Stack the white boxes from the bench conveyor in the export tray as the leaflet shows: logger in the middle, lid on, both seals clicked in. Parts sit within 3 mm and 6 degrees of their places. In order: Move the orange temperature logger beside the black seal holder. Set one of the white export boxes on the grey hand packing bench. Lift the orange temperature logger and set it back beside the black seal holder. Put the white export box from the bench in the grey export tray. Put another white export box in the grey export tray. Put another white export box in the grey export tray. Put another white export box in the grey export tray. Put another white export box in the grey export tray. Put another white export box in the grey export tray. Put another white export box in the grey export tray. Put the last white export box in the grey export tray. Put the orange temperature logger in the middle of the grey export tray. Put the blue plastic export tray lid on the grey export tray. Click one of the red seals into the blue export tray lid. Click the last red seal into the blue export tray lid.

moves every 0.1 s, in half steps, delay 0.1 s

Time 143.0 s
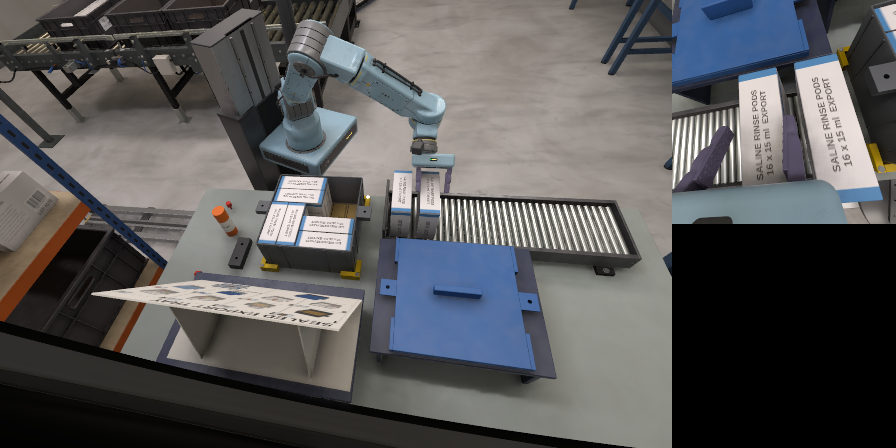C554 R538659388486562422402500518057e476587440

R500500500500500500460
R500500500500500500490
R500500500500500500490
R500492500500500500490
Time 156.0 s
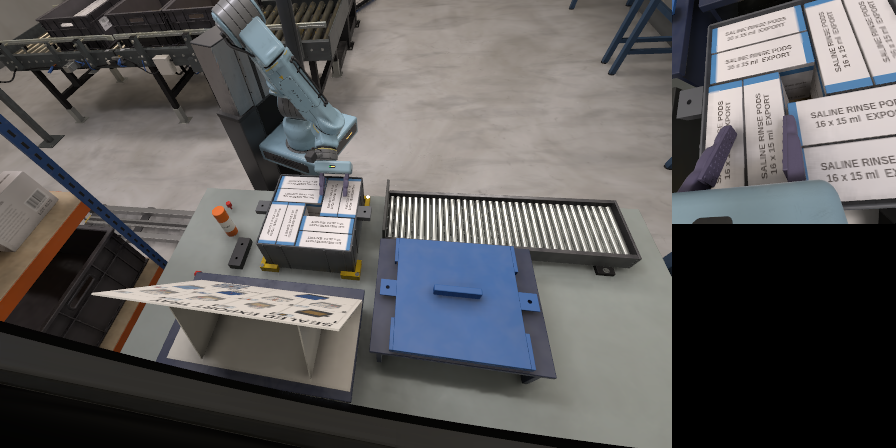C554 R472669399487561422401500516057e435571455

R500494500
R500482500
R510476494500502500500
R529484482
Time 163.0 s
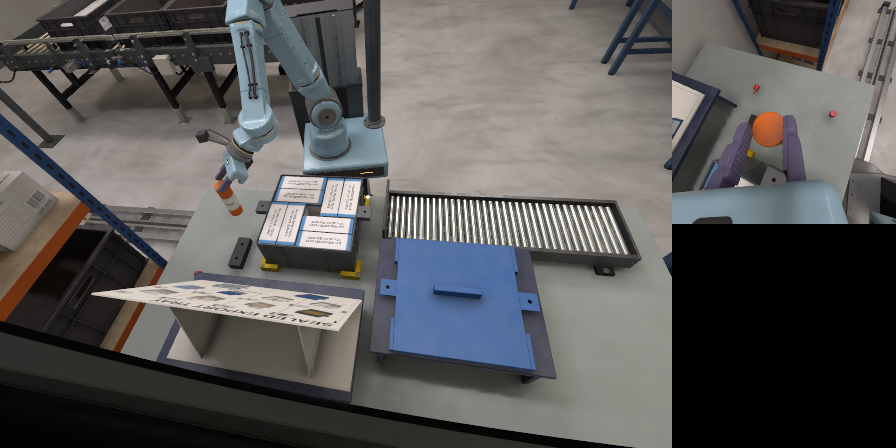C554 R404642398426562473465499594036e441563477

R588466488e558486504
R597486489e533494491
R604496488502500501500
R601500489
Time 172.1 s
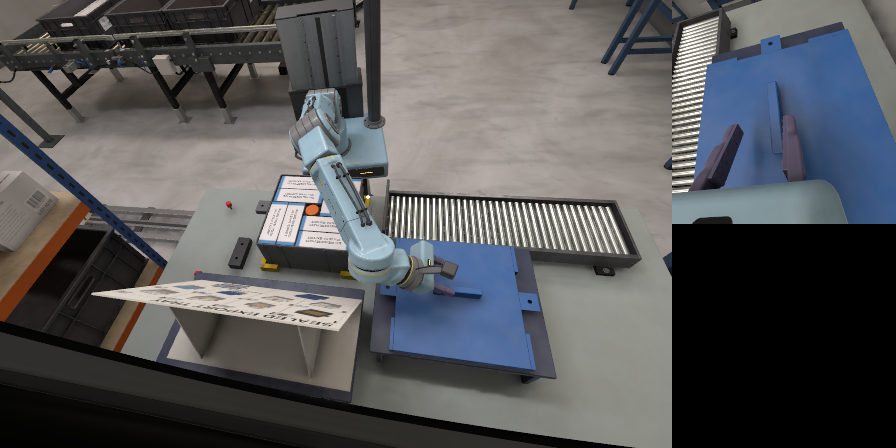C554 R544659317581557487483500401047e475617399

R522526501
R516518500
R511512502
hold
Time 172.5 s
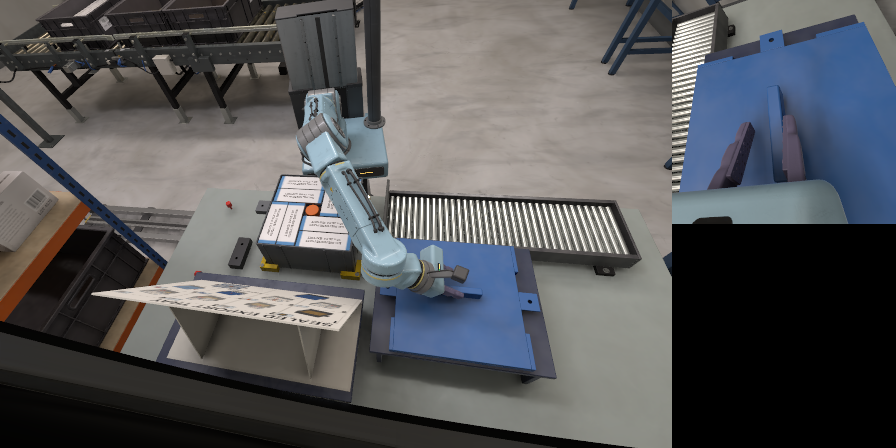C554 R550665318581557487484500401034e478619398

hold
hold
R500500500500500500466
hold
hold
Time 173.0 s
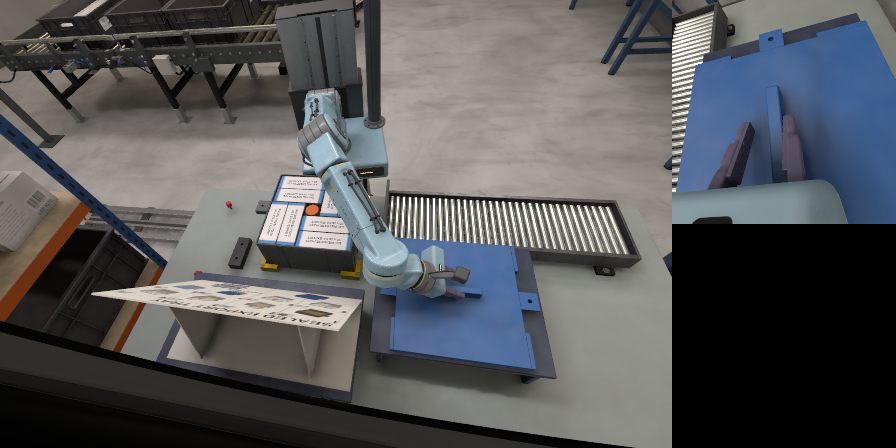C554 R550665318581557487484500401034e478620398

hold
hold
hold
R499498502
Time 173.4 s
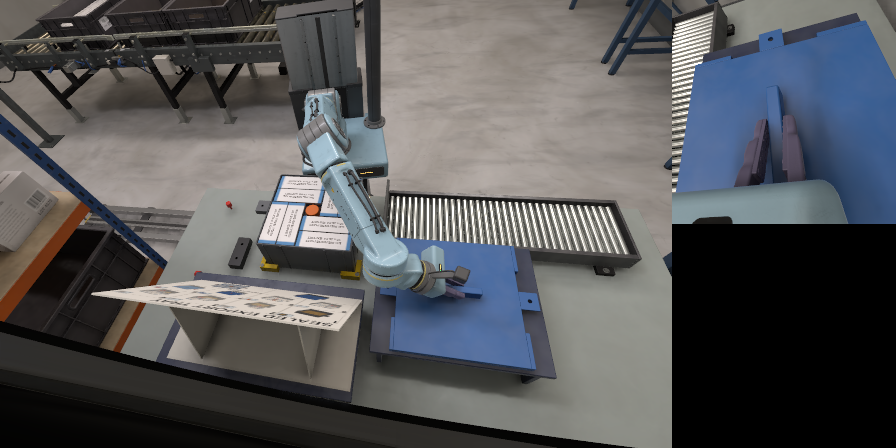C554 R550665318581557486483500401015e478619398

R499486506
R495472516
R489460540
R480456562
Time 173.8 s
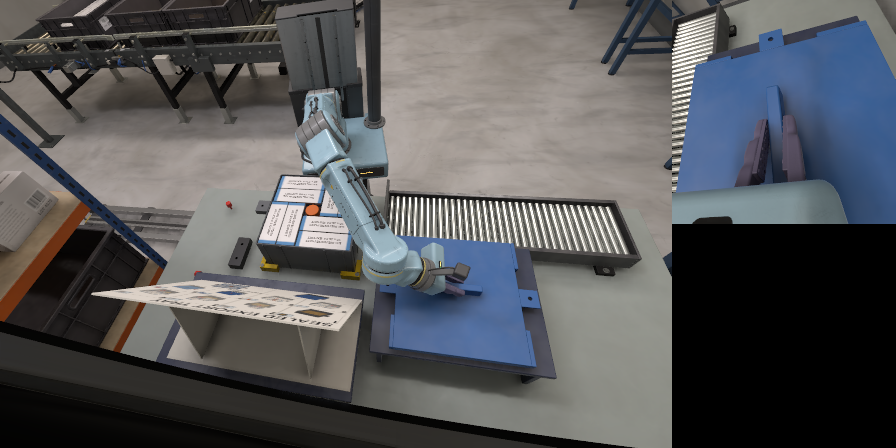C554 R550663319581558487484500401015e477616400

R470452580e447410552
R463452587e443410562
R459454592e445416567
R456464592
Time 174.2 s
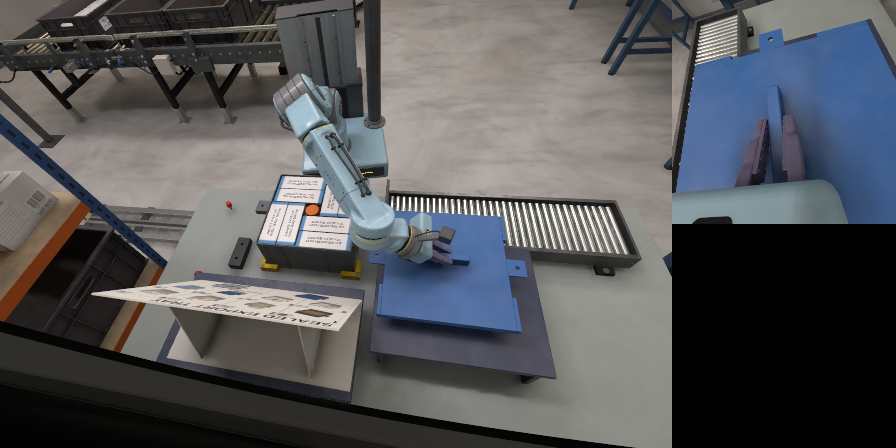C554 R544654335581557486483500401015e467598411

R445484591
R439500589
R432508585
R426510580
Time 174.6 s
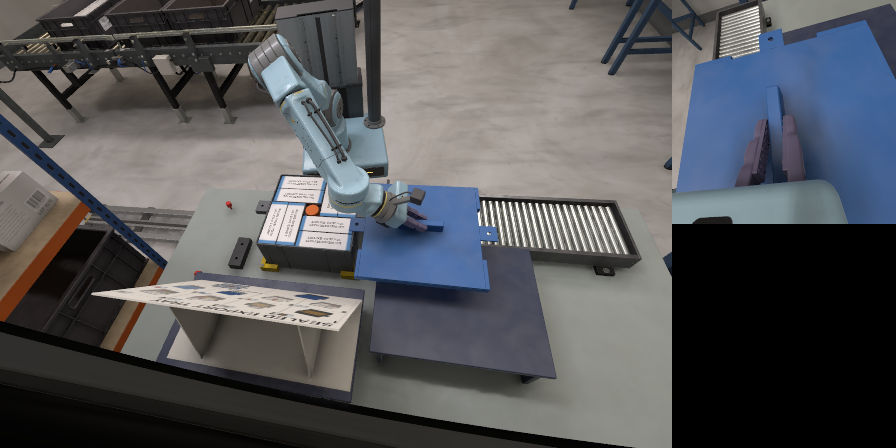C554 R533650355581558486483500401015e455583425

R420514574
R414512568
R409512561501500498500e447484552
R404512553e448490551
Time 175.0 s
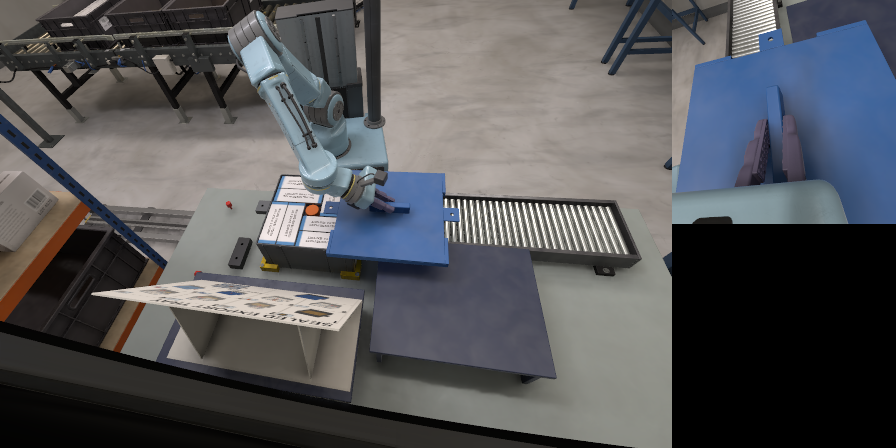C554 R515653371580558486483500401015e445576438

R401512544e455492546
R400512537
R397512530
R400510525
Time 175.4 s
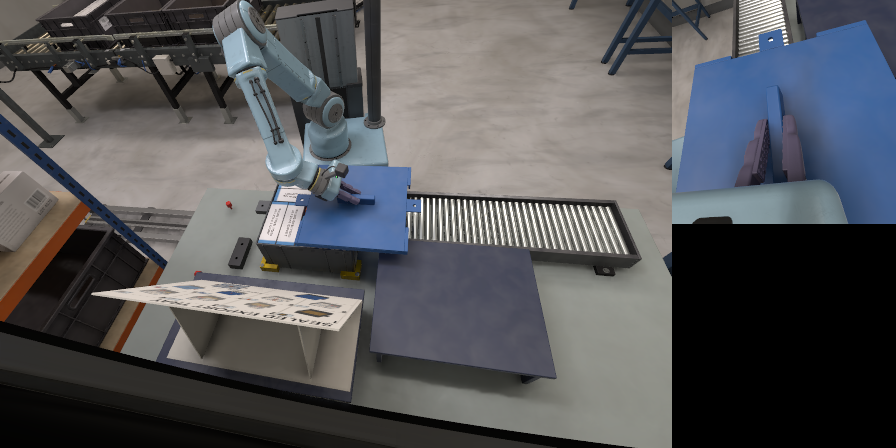C554 R497655380581558486483500401015e435574448

R409508517
R421508509
R440506504
R452504502
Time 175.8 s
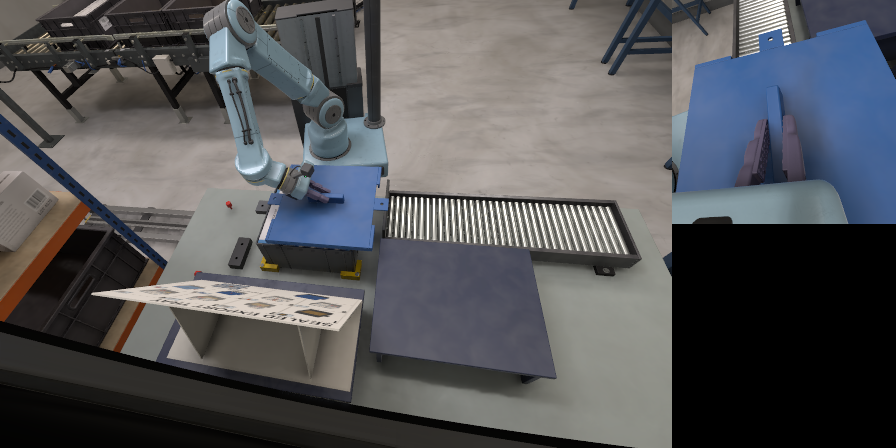C554 R475658385581558487483500401015e428575453

R467502502
R474502501
R484502500
R490500501
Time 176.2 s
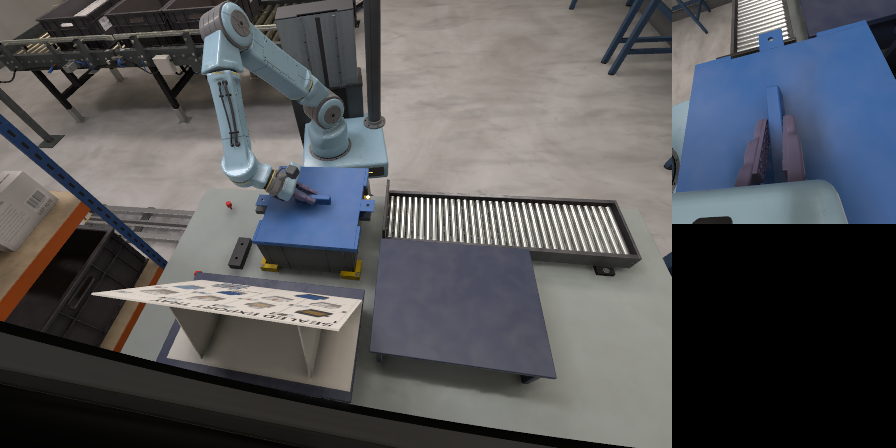C554 R467659386580558486483500401015e425576454

hold
hold
hold
R498504499
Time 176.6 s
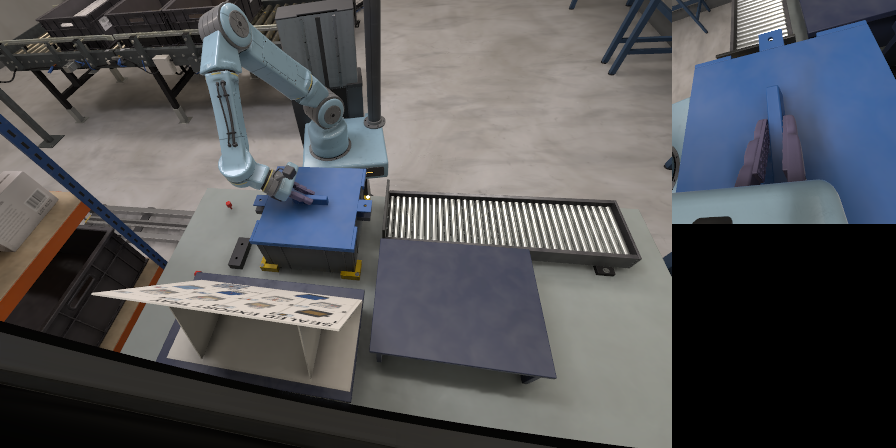C554 R465659386580558486483500401015e425576455

R496510500
R496514500
R497514501
R500514500
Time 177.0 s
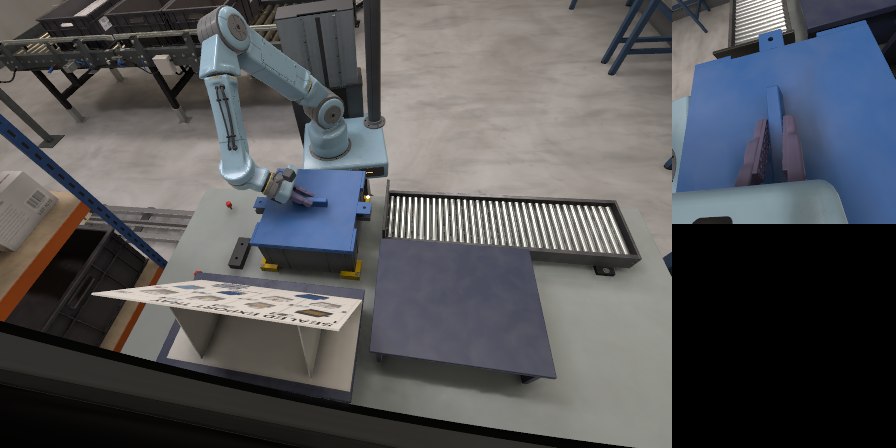C554 R465662386581558486483500401015e423577454

R500514500
R500512500
R499508502
hold
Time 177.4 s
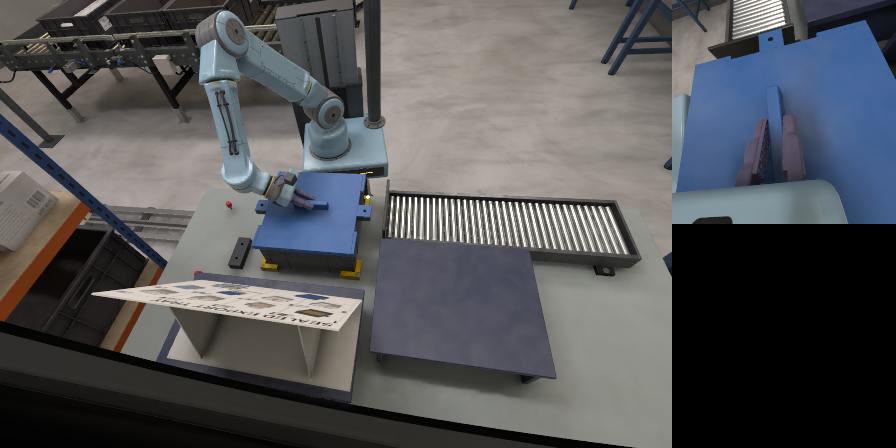C554 R465665386580558486483500401015e422579452

hold
hold
R500498500
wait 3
R500500500500500500512
hold
hold
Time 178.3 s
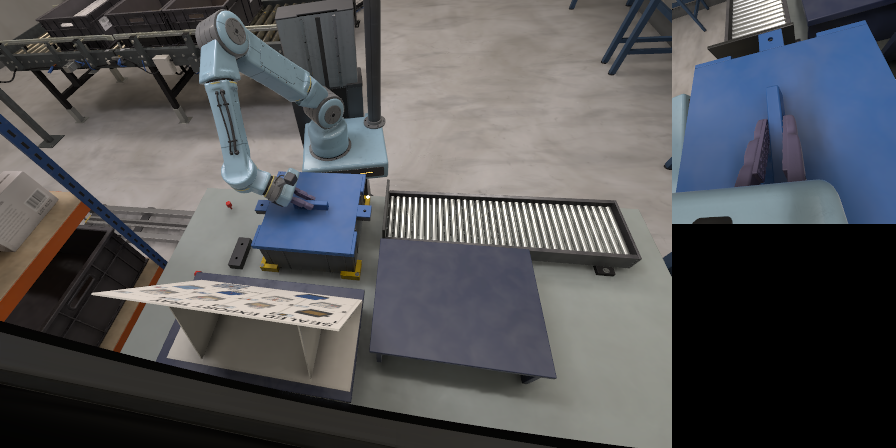C554 R465665386580558486483500401015e422579452

hold
R500494500
R499482497
R492470498500502500500
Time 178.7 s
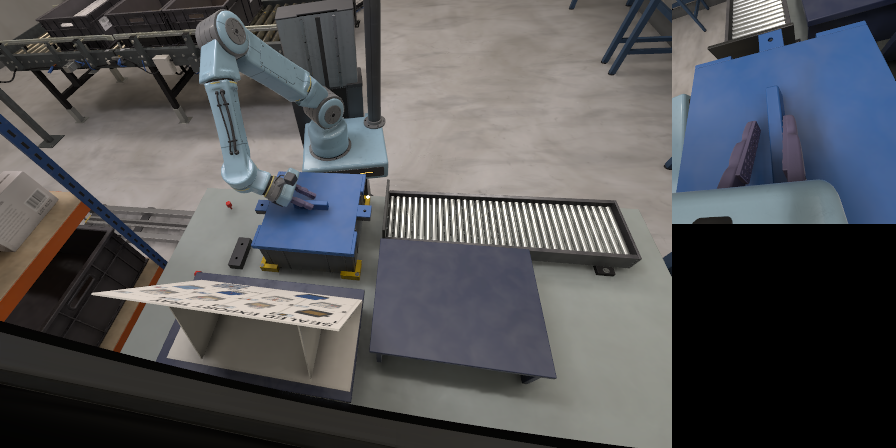C554 R465664386580558486483500401027e422579452

R480470507500508500500
R462476517500518500500
R446486526500526500500
R430498533500532500500
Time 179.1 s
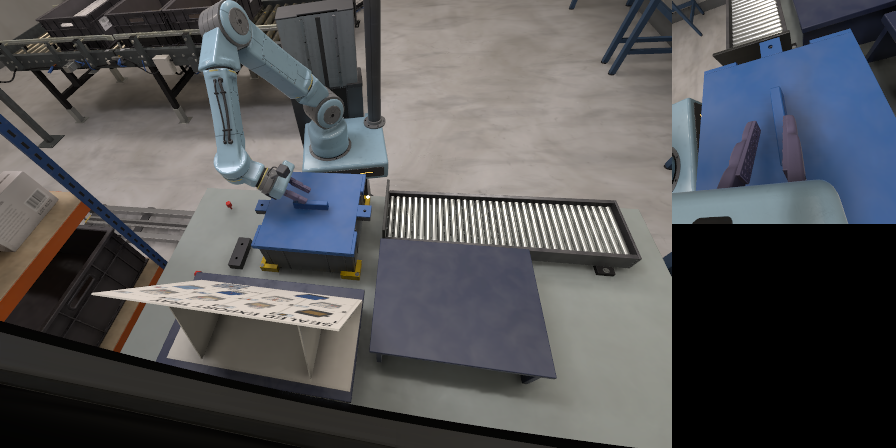C554 R460658387579558481477500403027e425575458

R423508537499534502500
R421512537501536503500
R420516539502538501500
R420520539502538501500
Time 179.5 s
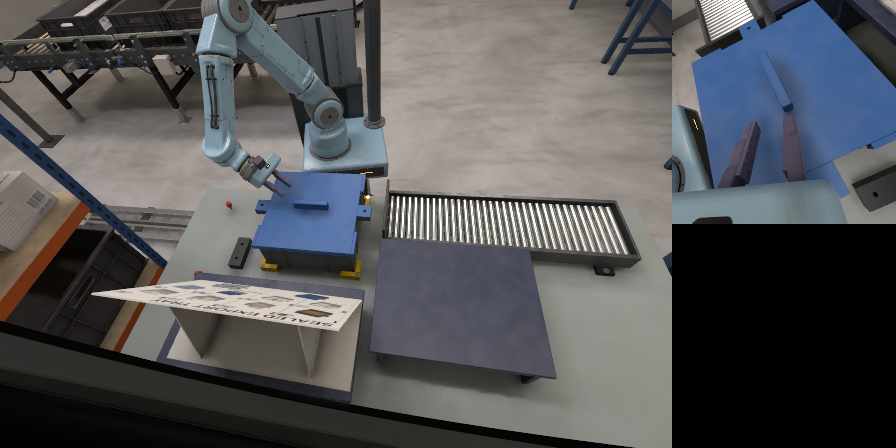C554 R444659395571559461452500412027e425571469

R417522540502536501500
R419524541502536501500e481502537
R417532540502538501500
R417538540502538501500
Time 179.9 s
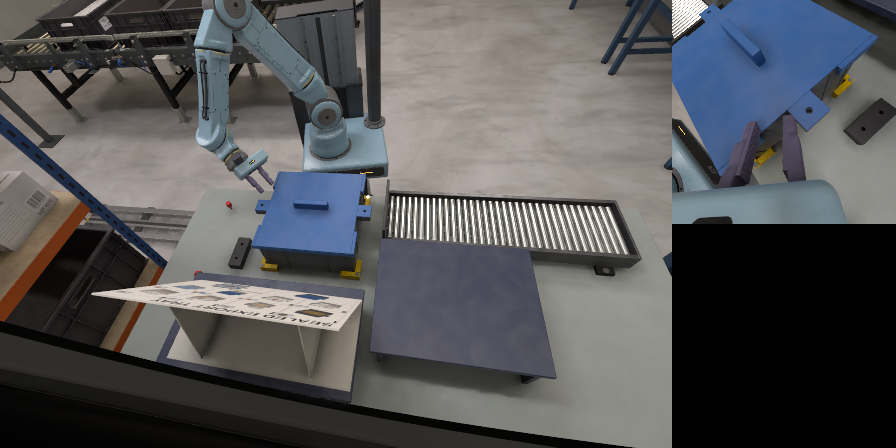C554 R426664404557560444430500429027e422570477

R420542539502536501500
R419546541502536501500
R419548541502538501500
R417548540502538501500
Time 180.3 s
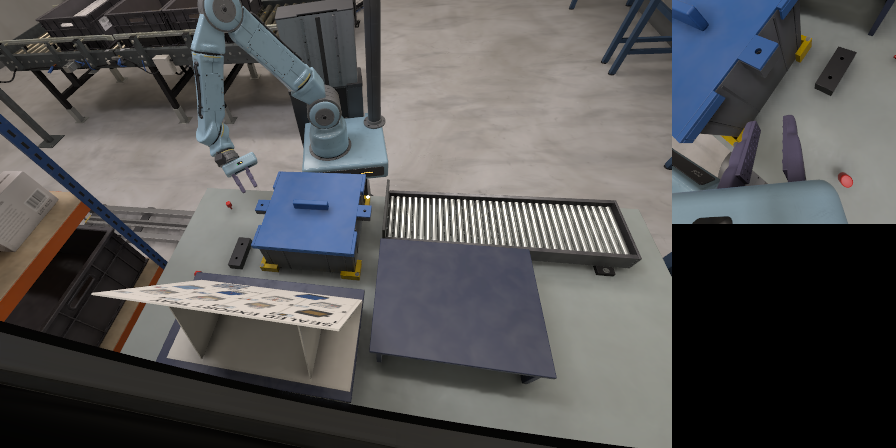C554 R407673412539560431413500451027e415574483

R419546541502536501500
R428540537502532501500e465528533
R438534531502528501500
R451526525502522501500
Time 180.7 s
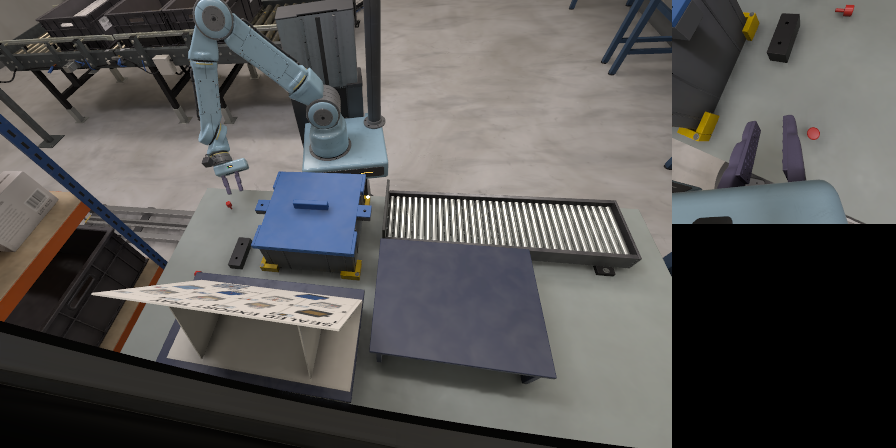C554 R392682420522561424404501473027e406580490

R467520518502516501500
R476514514500510500500
R483508509500506500500
R491506504500504500500
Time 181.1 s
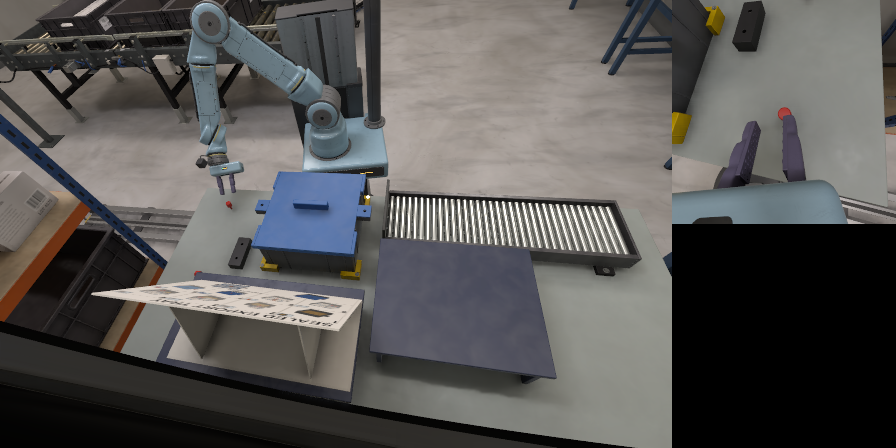C554 R381687425510562422401501488027e402584493

R497502501
hold
hold
R500500500
R500504496
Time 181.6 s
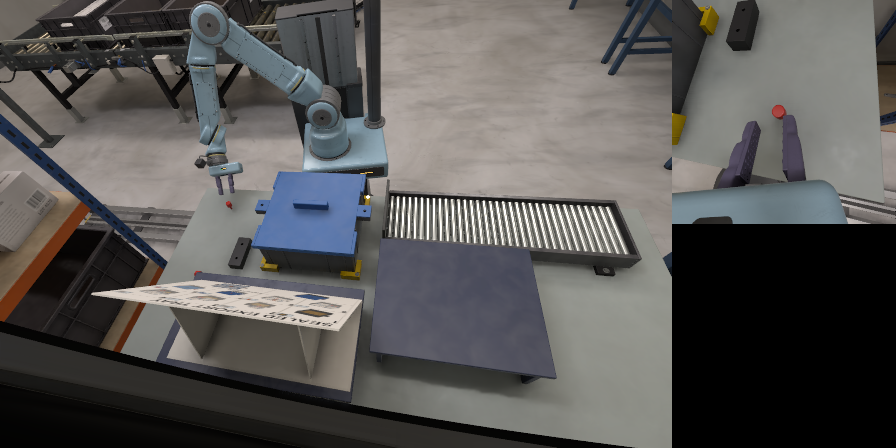C554 R380688426508562422400501490027e402584493

R499516486
R498524476
R502528473
R505524480
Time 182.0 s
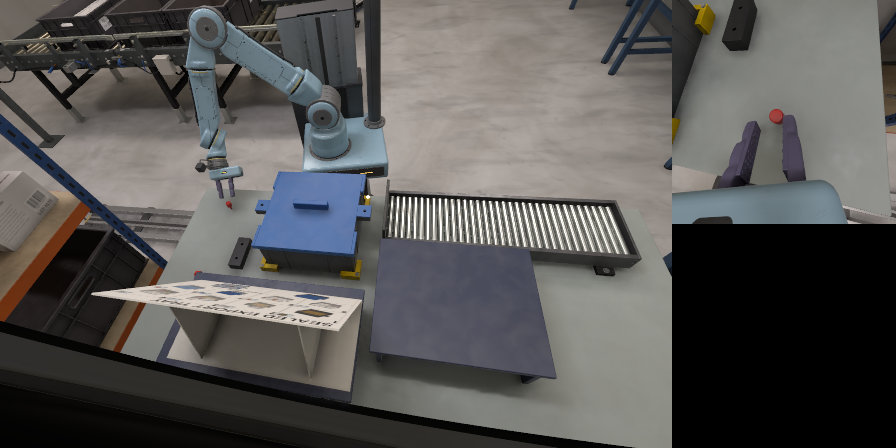C554 R380691423508561422400501490027e399587492

R504516486
R502508492
hold
hold
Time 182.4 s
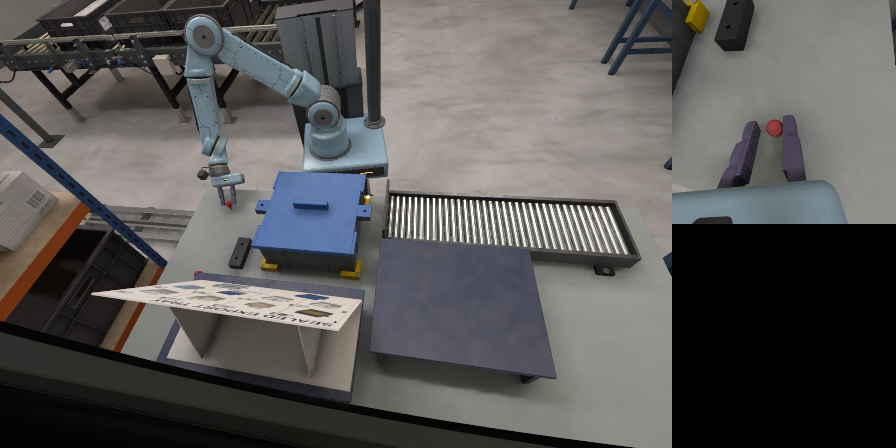C554 R381695420508561422400501490027e396590489

R500500500500500500473
hold
hold
hold
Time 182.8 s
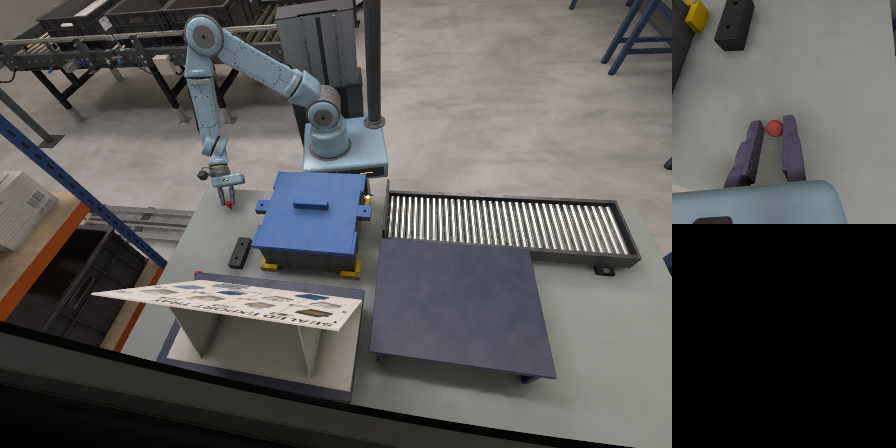C554 R381695420508561422400501490018e396590489

hold
hold
hold
R500486500
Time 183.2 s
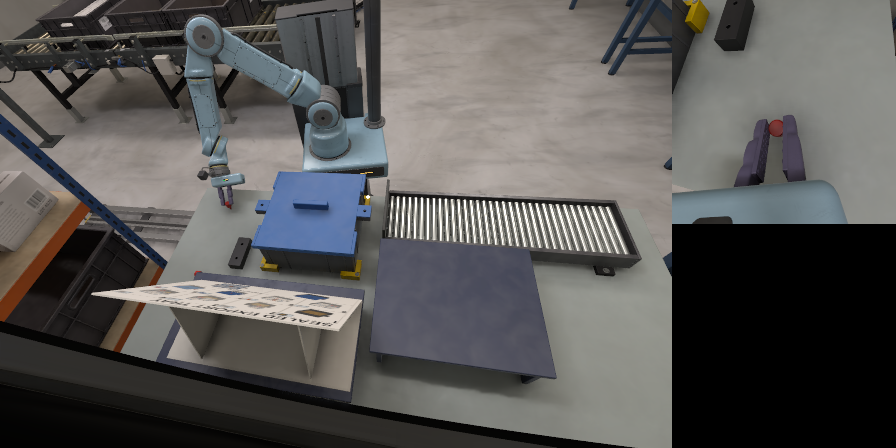C554 R381695420508561422400501490016e396590489

R500468500
R510450494
R524438486
R545434470
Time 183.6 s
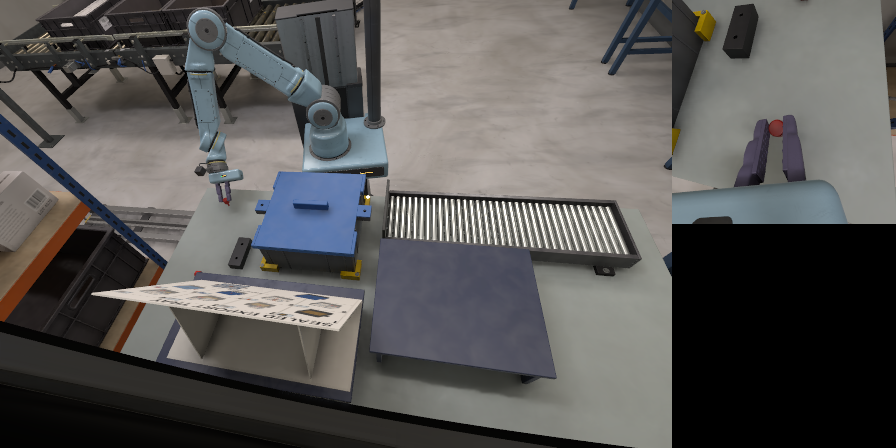C554 R381689419508562422400501490016e401585489

R564436458e566448485
R576438452e572450484
R578440453502500501500e576452481
R576440452
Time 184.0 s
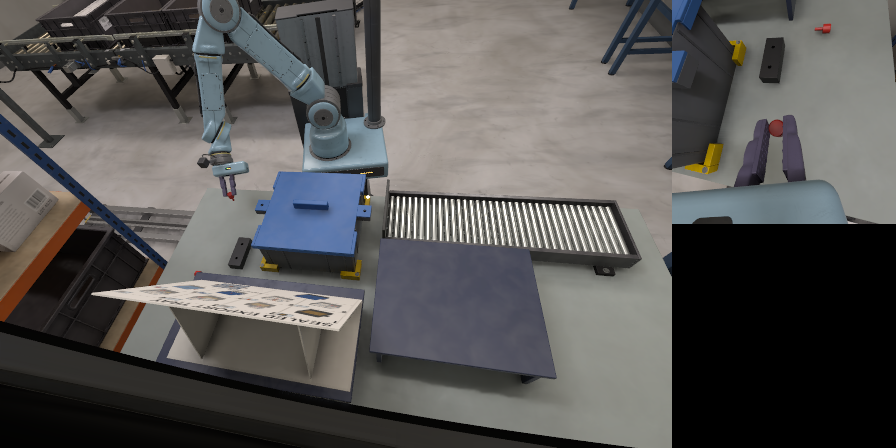C554 R394674411508561422400501490016e416574486

R574442453
R573450454
R565464459
R550482469
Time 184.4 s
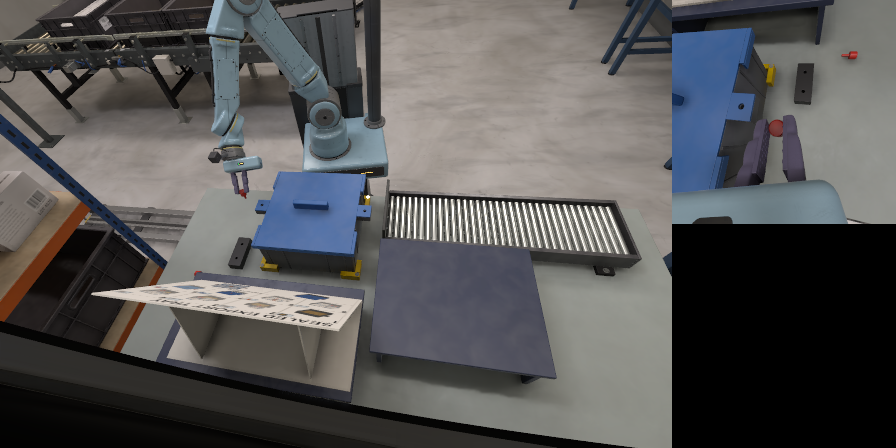C554 R411662401508562422400500490016e433565482

R540494475
R530500480
R522502485
R515502490
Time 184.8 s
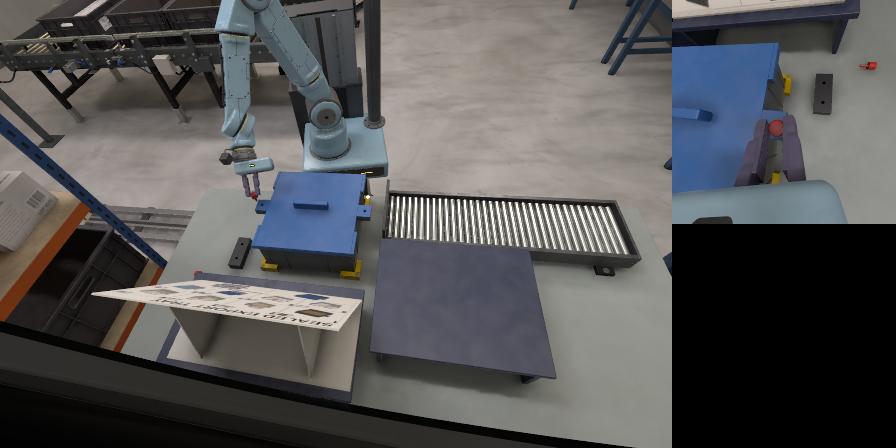C554 R421660395508562422400500490016e438563479

R510502494
hold
hold
hold
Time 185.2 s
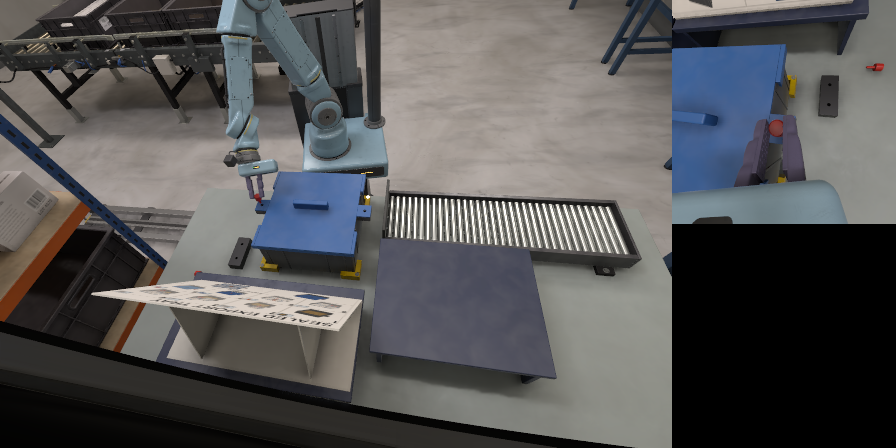C554 R423660393508562422400500490016e439563478

R501502498499500502500
R502504497497500501500
R505508496497502501500
R501510498
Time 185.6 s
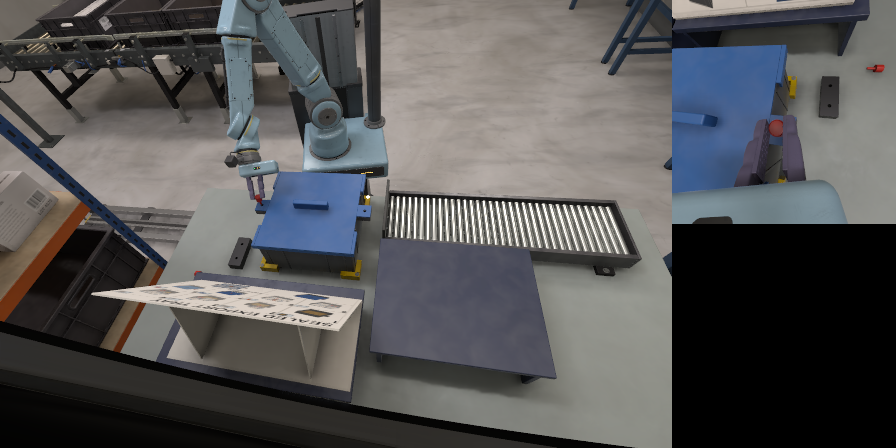C554 R423661393508561421400500490016e438563478

R501510498499500502500
R500512500
R502512501
R502512501
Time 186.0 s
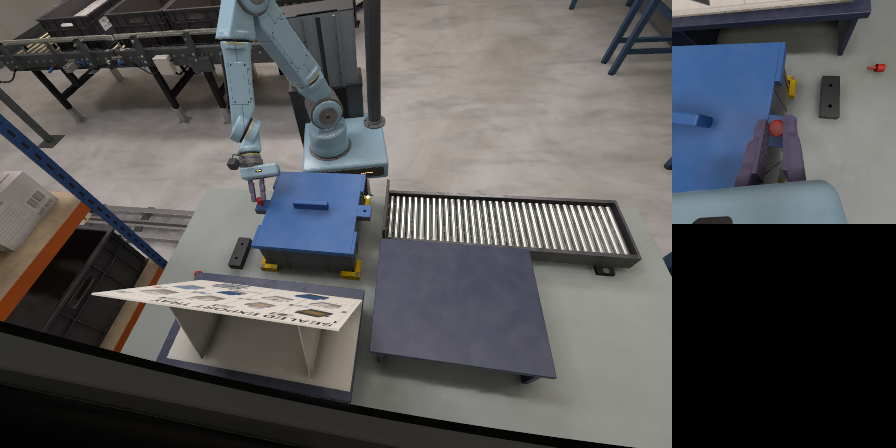C554 R424663393507560421400499491016e436564476

R500512500
R500510500
R500512500
R500512500
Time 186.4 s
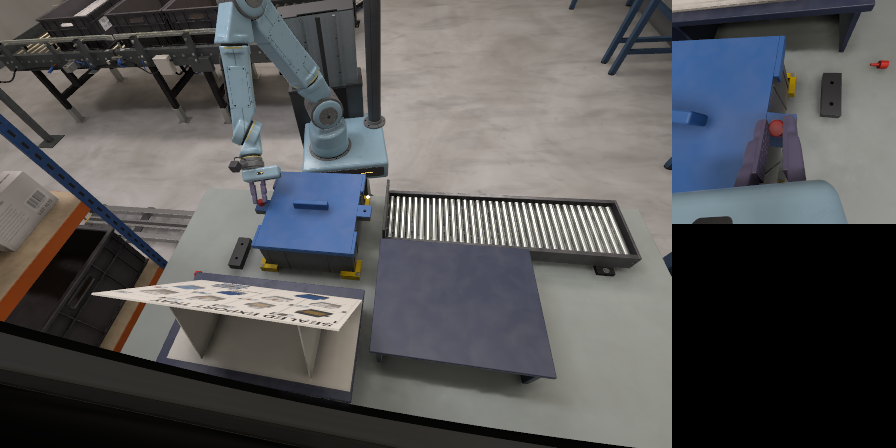C554 R424665393507560421400499491016e435565474

R500514500
R501500498500500500500
hold
hold
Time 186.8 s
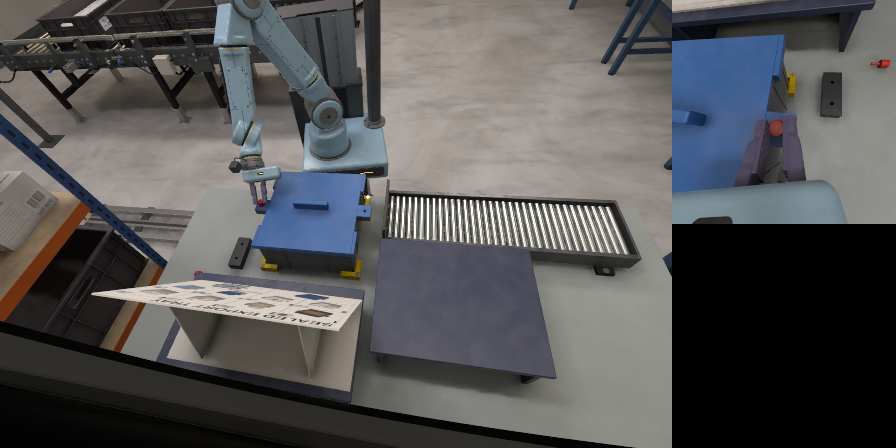C554 R424666393507560420400499491016e434566474

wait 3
R501498498
hold
hold
R501496498500500500511
hold
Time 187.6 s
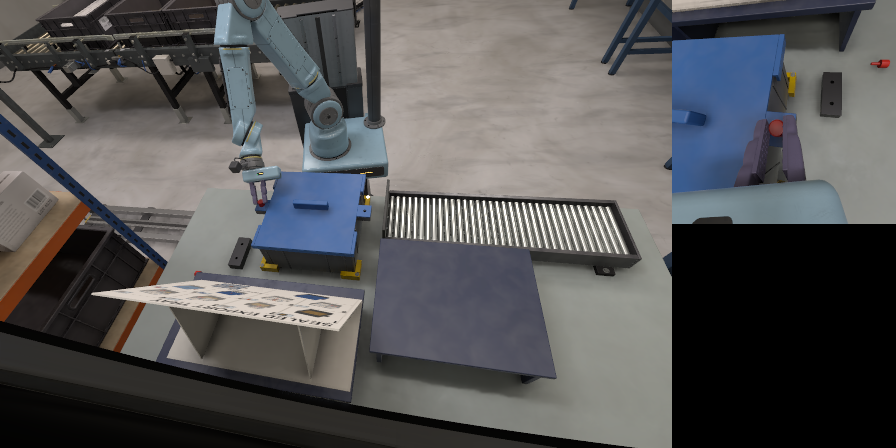C554 R424666393507560420400499491016e434566474

hold
hold
hold
hold
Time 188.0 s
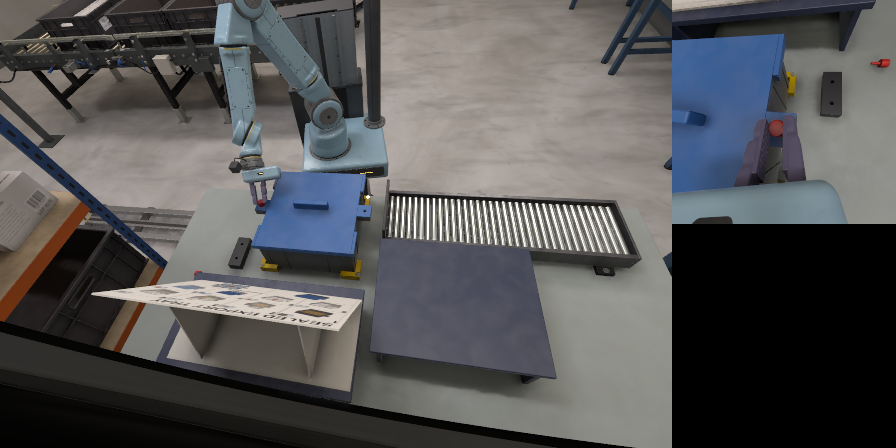C554 R424666393507560421400499491017e434566474

hold
hold
R500490500
R498476499
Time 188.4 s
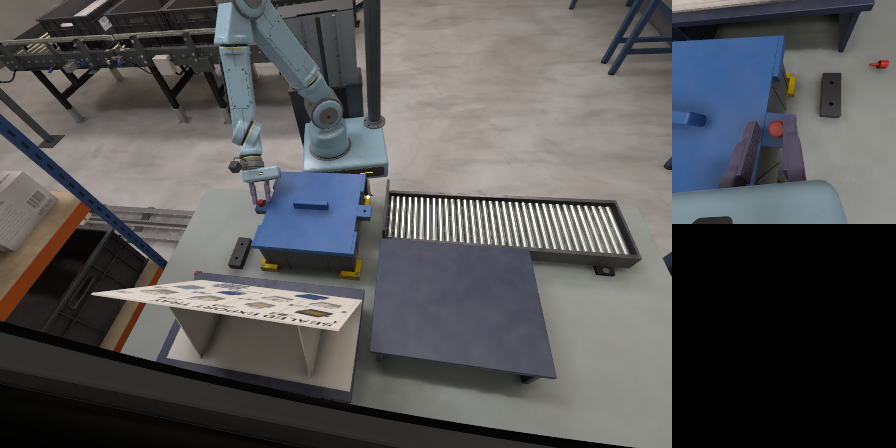C554 R424665393507560420400499491027e434565474

R490470497504504500500
R482476492509512501500
R475488488516520500500
R469496486521526500500
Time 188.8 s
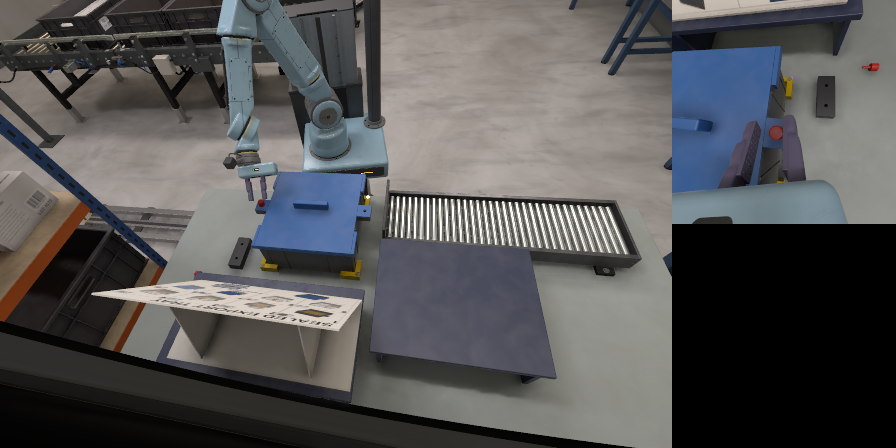C554 R422661392505562422400499493027e439563477

R465504484522528499500
R463510483523530497500
R463516483523532497500
R463518483521532496500e462518482
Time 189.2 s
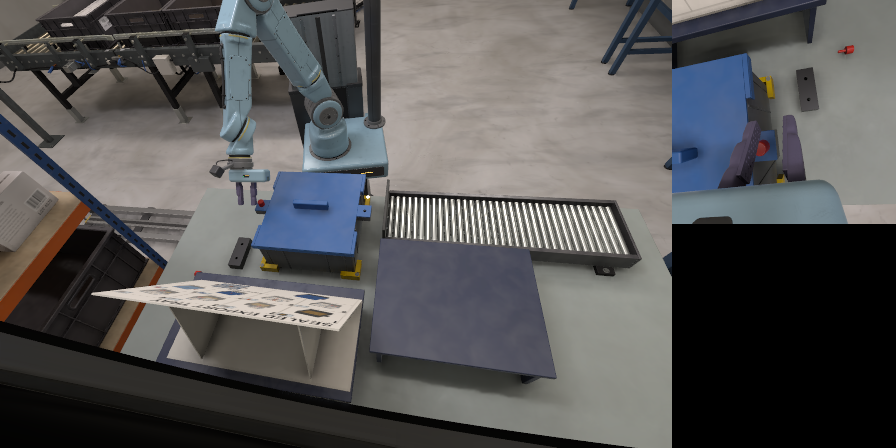C554 R415660389491573432401500513027e438564475

R466520483522530494500e457522478
R465522484523530492500e457524470
R468524484521530491500e460526465
R467524485519532490500
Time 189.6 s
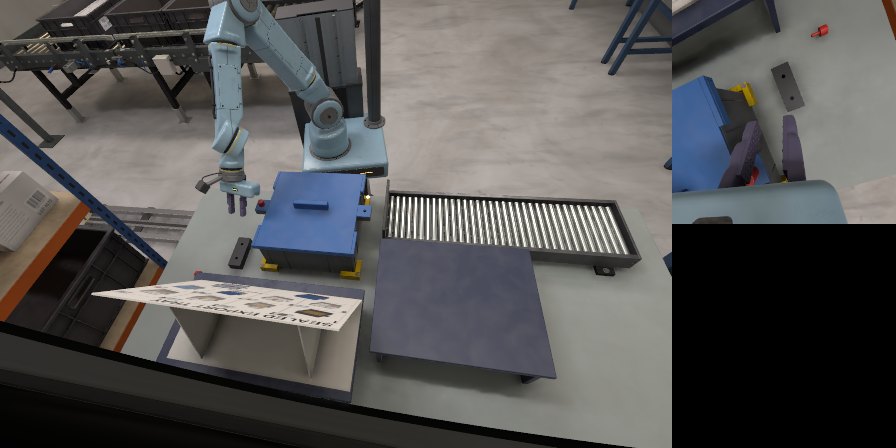C554 R407665384479585451408500538027e429568470

R465524484520532489500
R468522484520530489500
R468522484519530488500
R468522484517532487500
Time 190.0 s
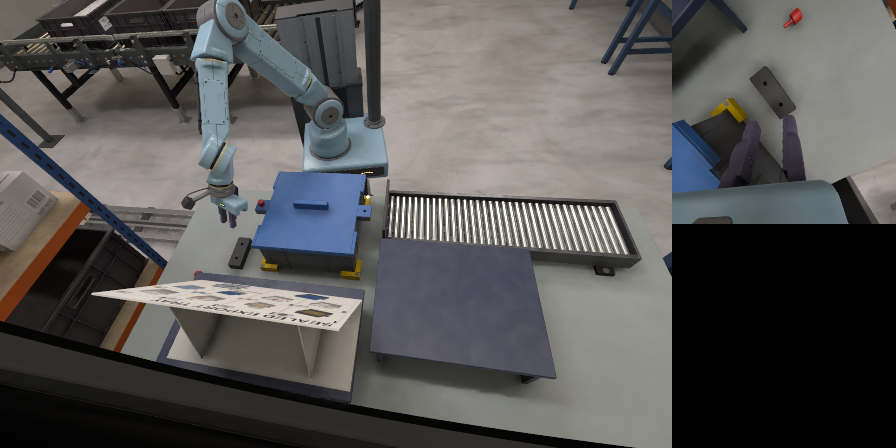C554 R399670381478593470419500559027e421575462

R468524484515530486500
R471522483514530483500
R471522483514532483500
R471522483514530483500
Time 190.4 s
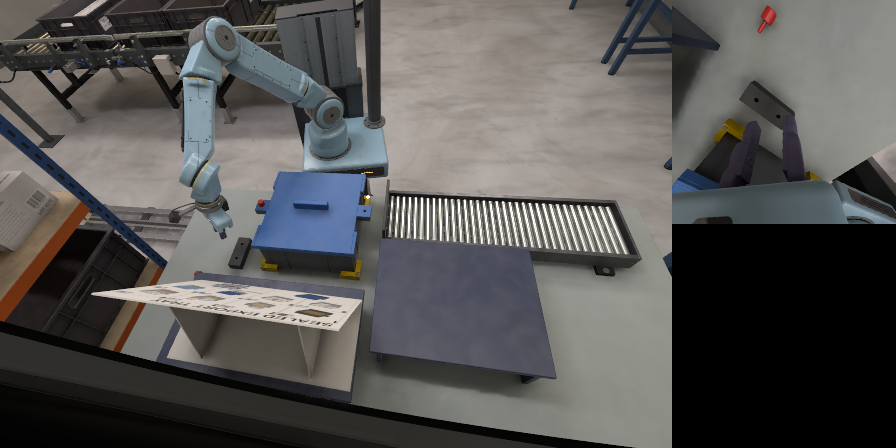C554 R392675377484598486436500576027e414584453

R472522481513530482500
R470522480511532481500
R470522480509532480500
R470522480509530480500
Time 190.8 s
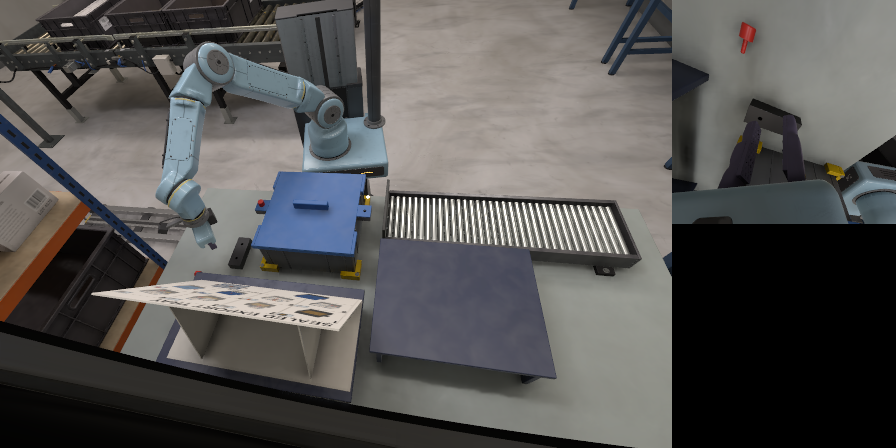C554 R387680374494600497453500588027e408594445

R472522481508530479500
R473522479506530478500
R473522479503530479500
R471520478503532479500
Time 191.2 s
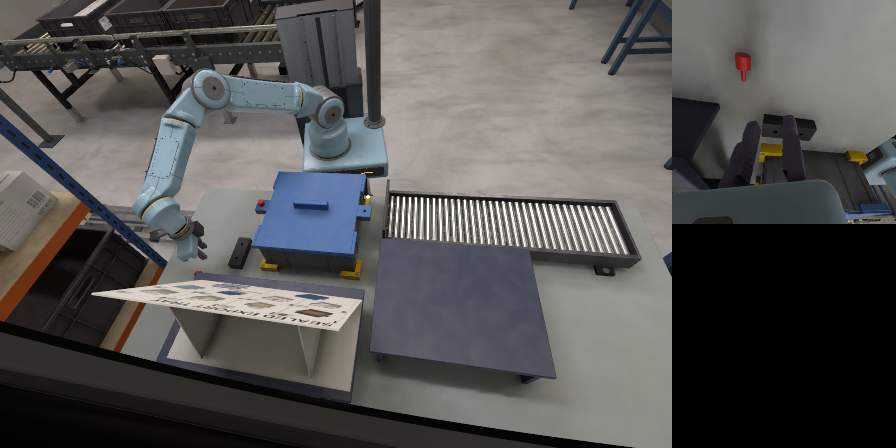C554 R380685369513599503477500597027e402606439

R472520477503532479500
R474520478501530478500
R477520480499526481500
R480516484499522486500
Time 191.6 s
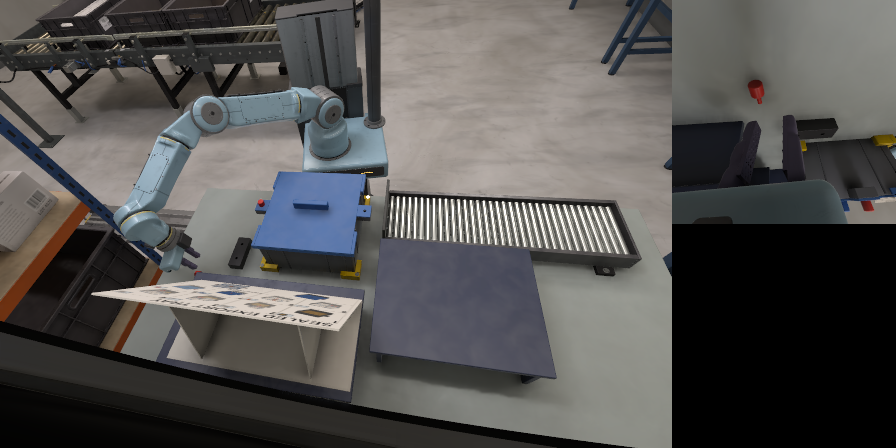C554 R374689364530595500501500600027e397620434

R485512487498518487500
R487508490499514490500
R490506494500508493500
R494504494499504497500
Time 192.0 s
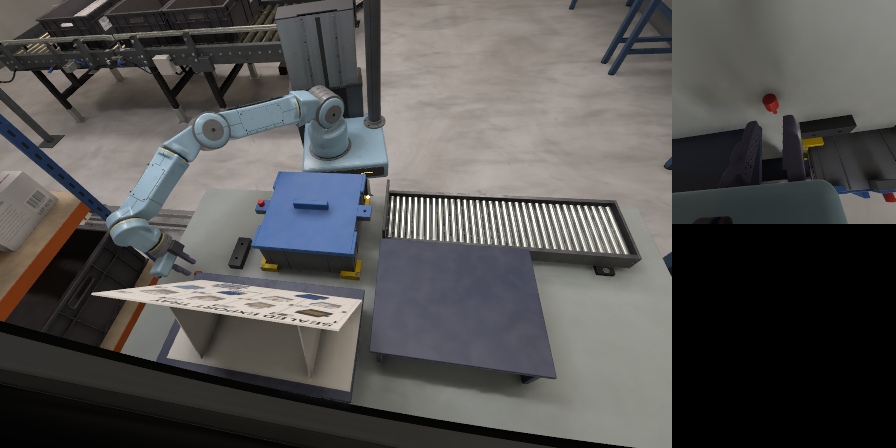C554 R370692361539592494515500599027e395630431

R497502498498504499500
hold
hold
hold
